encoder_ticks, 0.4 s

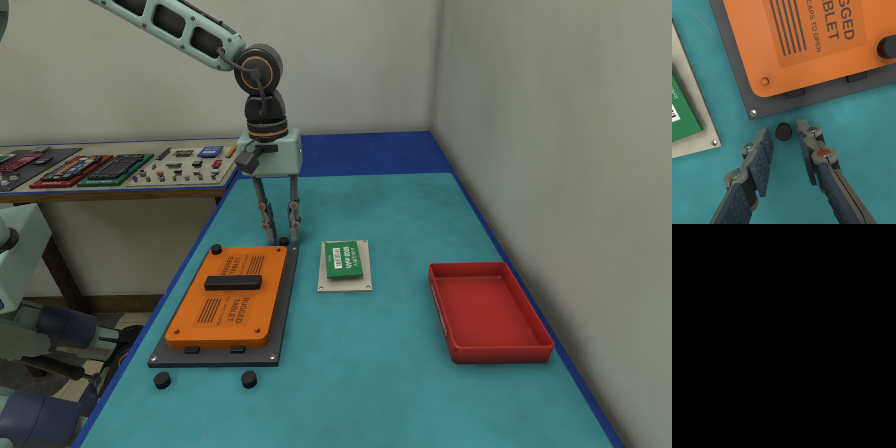R joints 11 35 -7 89 5 57 -86, 554 -150 31, 0 0 -100, -92 40 0, 28. Torso joints 220. Base. Camera 435 -749 400, 30 80 -52, 93 -38 -4
2174,2441,1969,3057,2100,2695,1070,28,220,0,0,2048

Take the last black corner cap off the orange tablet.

2186,2351,1965,3129,2090,2712,1055,32,220,0,0,2048
